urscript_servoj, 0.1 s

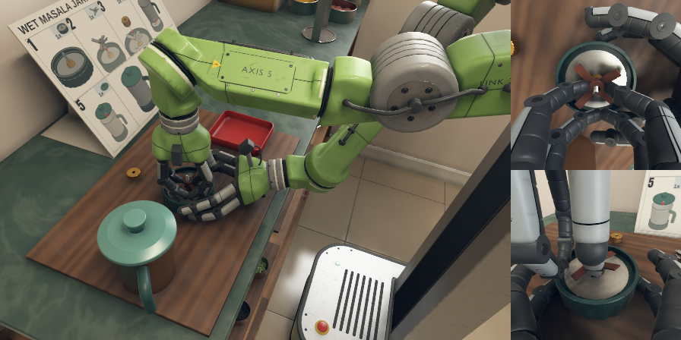R joints -61 11 35 12 61 47 21, 506 257 41, 90 35 -25, 37 -93 0, 126, tips 19 -73 146, 18 69 147, -18 54 146, -18 -53 146. L joints 10 -12 72 31 36 -112 45, 508 276 58, 0 0 -100, -94 -33 0, 14, tips 18 15 146, 18 -15 146, -18 2 142, -18 12 143. Torso joints 828. Base. Camera 262 664 568, 20 -67 -71, -93 -35 7
servoj([-1.0692, 0.1890, 0.6123, 0.2060, 1.0689, 0.8162, 0.3658]) # right
rq_move(0) # right
set_thumb([0.019, -0.073, 0.146]) # right
set_index([0.018, 0.069, 0.147]) # right
set_middle([-0.018, 0.054, 0.146]) # right
set_ring([-0.018, -0.053, 0.146]) # right
servoj([0.1825, -0.2105, 1.2598, 0.5496, 0.6368, -1.9495, 0.7938]) # left
rq_move(228) # left
set_thumb([0.018, 0.015, 0.146]) # left
set_index([0.018, -0.015, 0.146]) # left
set_middle([-0.018, 0.002, 0.142]) # left
set_ring([-0.018, 0.012, 0.143]) # left
set_torso([0.828])
set_base([0.000, 0.000, 0.0000])

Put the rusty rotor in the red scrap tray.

servoj([-1.0679, 0.1965, 0.5933, 0.2027, 1.0672, 0.8133, 0.3742]) # right
set_middle([-0.018, 0.007, 0.138]) # right
set_ring([-0.018, -0.007, 0.138]) # right
servoj([0.1835, -0.2150, 1.2740, 0.5494, 0.6438, -1.9634, 0.7998]) # left
rq_move(255) # left
set_thumb([0.018, -0.003, 0.138]) # left
set_index([0.018, 0.009, 0.135]) # left
set_middle([-0.018, 0.016, 0.134]) # left
set_ring([-0.018, -0.003, 0.136]) # left
set_base([0.000, 0.000, 0.0001])
